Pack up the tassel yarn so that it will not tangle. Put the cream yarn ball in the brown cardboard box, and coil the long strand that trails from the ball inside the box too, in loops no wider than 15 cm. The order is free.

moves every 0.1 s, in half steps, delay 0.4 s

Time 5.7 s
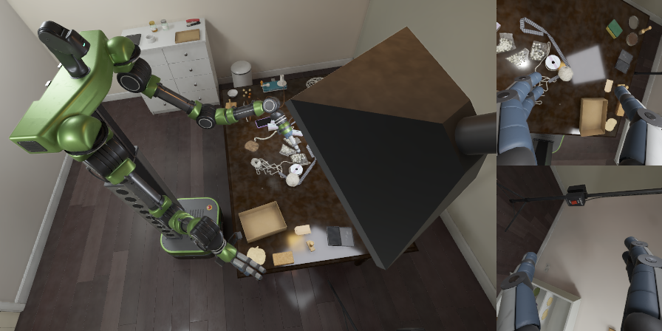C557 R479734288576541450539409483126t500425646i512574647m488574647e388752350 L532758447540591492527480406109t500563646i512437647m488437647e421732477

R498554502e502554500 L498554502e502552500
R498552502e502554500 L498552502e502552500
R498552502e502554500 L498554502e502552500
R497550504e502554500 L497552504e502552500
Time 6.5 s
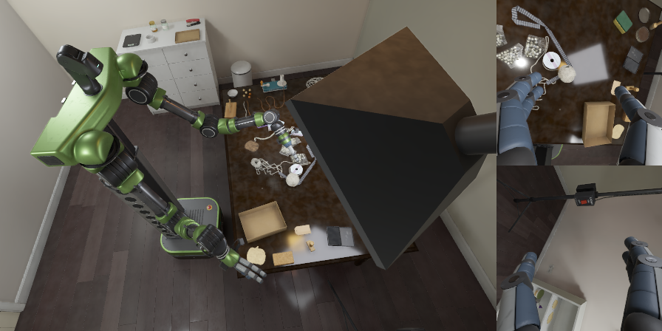C557 R479752288576541450539409483126t500425646i512574647m488574647e388768350 L532776447540591492527480406109t500563646i512437647m488437647e421748477

R498552502e502554500 L498552502e502552498
R498550502e502554500 L498550502e502552498
R498550502e502554500 L498552502e502552498
R498550502e502554500 L498552502e502552498
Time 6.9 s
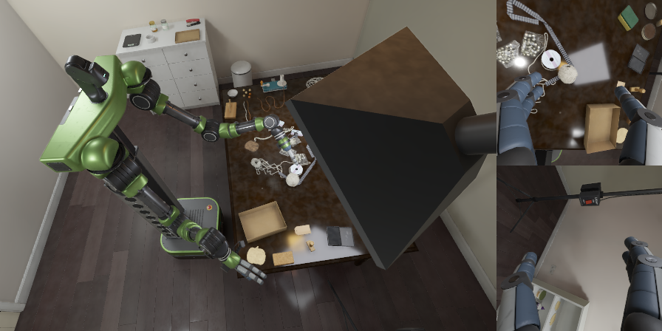C557 R479762288576541450538409483126t500425646i512574647m488574647e388779350 L532786448540591492527480406109t500563646i512437647m488437647e421759477

R498554502e500554500 L498554502e502552500
R498552502e500554500 L498552502e502552500
R498552502e500554500 L498552502e502552500
R498550502e502554500 L498552502e502552500
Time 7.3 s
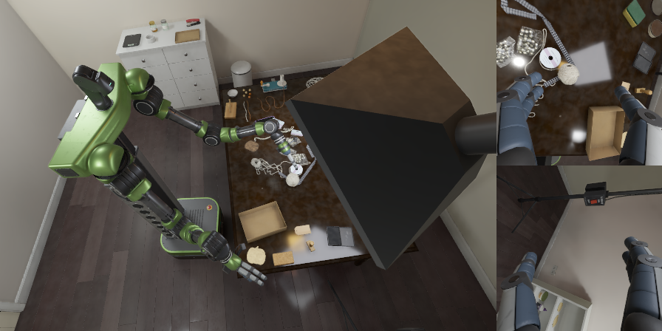C557 R479771288576541450538409483126t500425646i512574647m488574647e388788350 L532795448540591492527480406109t500563646i512437647m488437647e421768477

R498550502e502554500 L498552502e502552500
R498550502e502554500 L498552502e502552500
R498550502e502554500 L498550502e502552500
R498546502e504552499 L498546502e502552498
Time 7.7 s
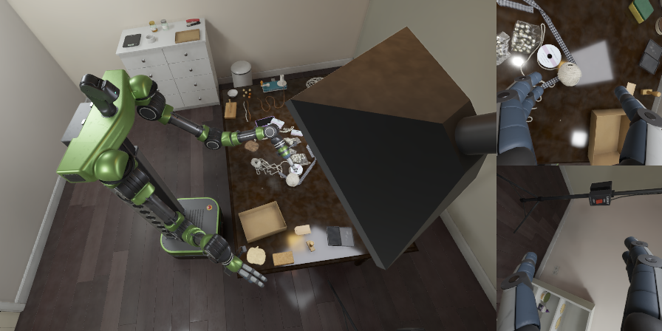C557 R479780288576541450538409483126t500425646i512574647m488574647e388797350 L532804448540591492527480406109t500563646i512437647m488437647e421777477

R498538502e507548497 L498538502e504548499
R498528502e507536497 L498528502e504536499
R497516504e504522499 L498516502
hold
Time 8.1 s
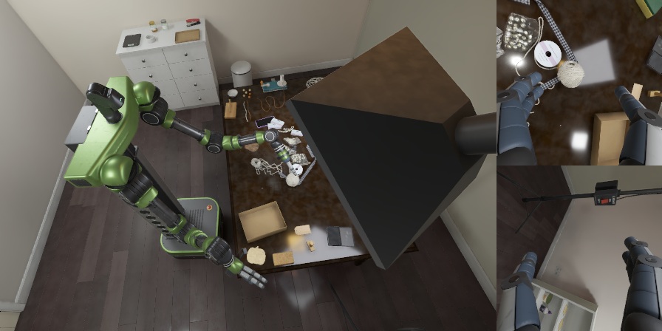C557 R479788288576541450538409483126t500425646i512574647m488574647e388804350 L532812447540591492527480406109t500563646i512437647m488437647e421784477

hold
R498500502
hold
hold
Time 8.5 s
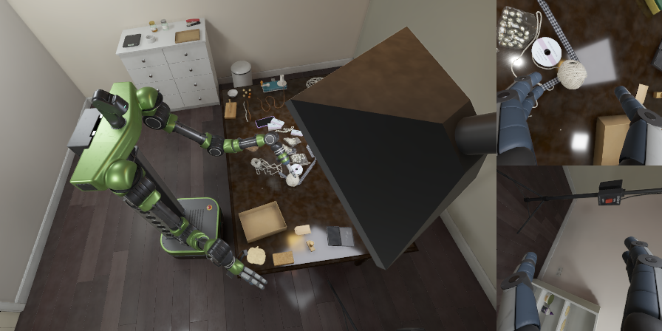C557 R479794288576541450539409483126t500425646i512574647m488574647e389811349 L532817447540591492527480406109t500563646i512437647m488437647e422791477

L500510502
L502520502
L506542501
L510562502
L512582500
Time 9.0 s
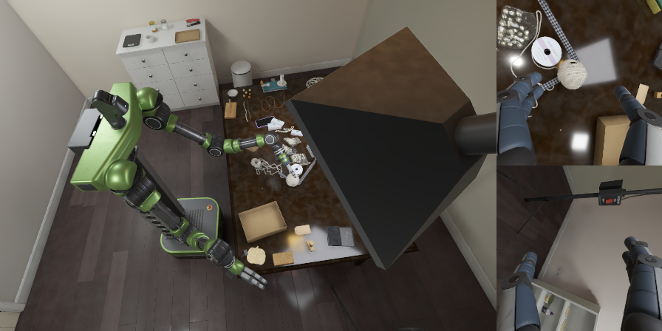C557 R479794288576541450539409483126t500425646i512574647m488574647e389811349 L532818447540591492527480406109t500563646i512437647m488437647e422791477

L514590500500498498500
L512588500
L510580500
L508574499
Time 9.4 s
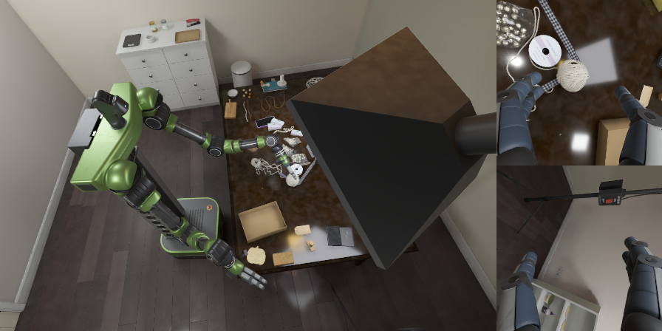C557 R479794288576541450539409483126t500425646i512574647m488574647e389811349 L534825447540591492527480406109t500563646i512437647m488437647e422791477

L508568499
L506554501
L502540500
L500522502
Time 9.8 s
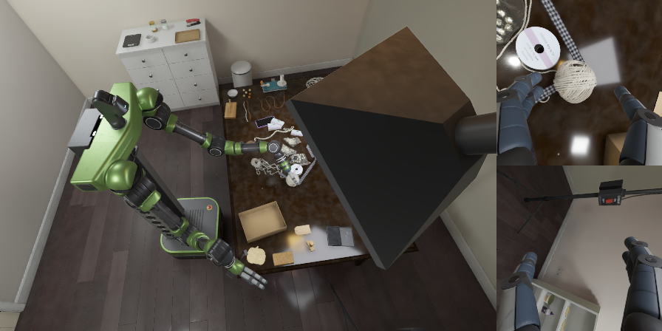C557 R479794288576541450539409483126t500425646i512574647m488574647e389811349 L536838447540591492528480406109t500563646i512437647m488437647e422791477

hold
hold
hold
hold
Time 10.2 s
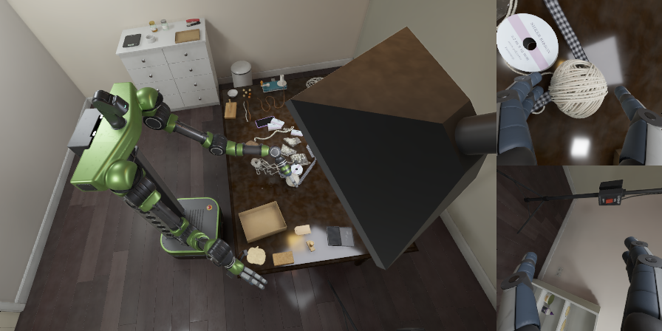C557 R479794288576541450539409483126t500425646i512574647m488574647e389811349 L538848447540591492528480406109t500563646i512437647m488437647e425788477

hold
hold
L498498500
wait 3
Lt500496500i500504500m500504500
Lt500488500i500511500m500511500
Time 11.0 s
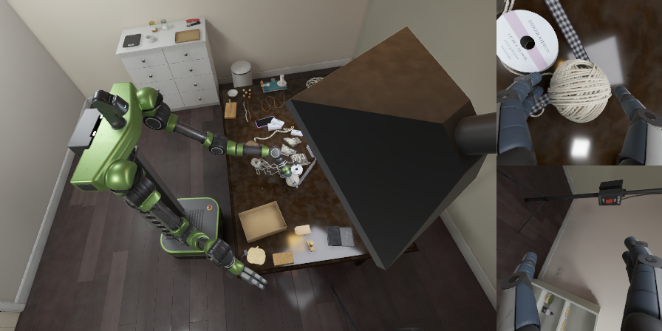C557 R479794288576541450539409483126t500425646i512574647m488574647e389811349 L538850447540591492528480406109t500563646i512437647m488437647e425787477

Li500511500m500511500
Lt500489500i500511500m500511500
Lt500488500i500511500m500511500
Lt500488500i500511500m500511500
Lt500500499i500500499m500506500
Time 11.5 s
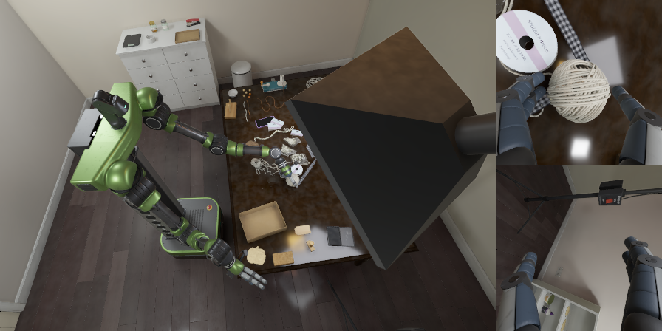C557 R479794288576541450539409483126t500425646i512574647m488574647e389811349 L538850447540591492528480406092t500554646i512446647m488446647e425787477

Lt500498500i500503500m500501500
Lt500494500i500505500m500502500
Lt500490500i500507500m500503500
Lm500504500
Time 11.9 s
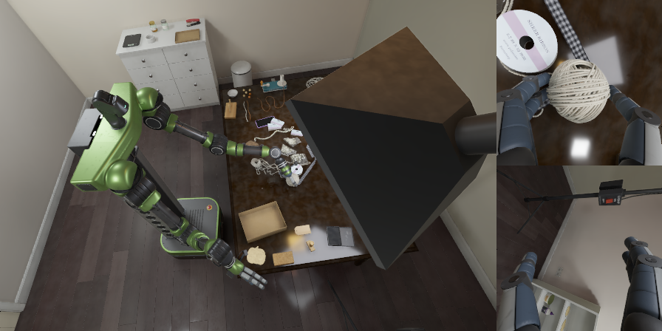C557 R479794288576541450539409483126t500425646i512574647m488574647e389811349 L538850447540591492528480406079t500548646i512451647m488454647e425787477

Lt500490500i500509500m500507500
Li500510500m500508500
hold
Li500510500
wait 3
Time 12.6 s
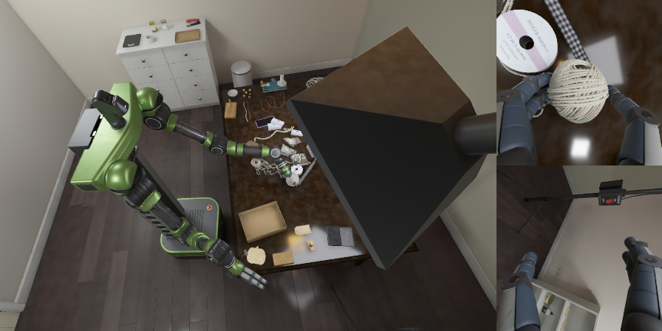C557 R479794288576541450539409483126t500425646i512574647m488574647e389811349 L538850447540591492528480406073t500545646i512453647m488456647e425787477

L496482501
L496464501498498498500t500490499i500509499m500506499
L496432501499496496500
L496404501497494495500
L493380503497492493500
L491368505497492491500
L487362504496492489500
